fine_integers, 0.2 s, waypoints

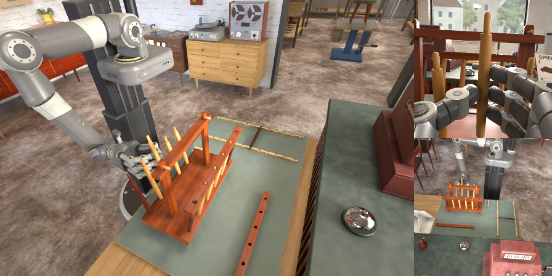R 416 -276 1004, 97 15 18, 15 -99 0, 9, tips 0 -17 175, 30 15 177, 0 16 177, -30 15 177. Base. Camera 856 -586 1500, -45 63 -64, 83 55 -5
41591,-27559,100367,-19360,-1483,-23259,911,0,-1685,17464,3034,1539,17719,0,1557,17721,-3034,1528,17731,0,0,0

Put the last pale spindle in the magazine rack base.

42189,-27275,99248,-19527,-1243,-23244,0,0,873,16134,3034,133,17168,0,62,17124,-3034,140,17200,-3,-3,4
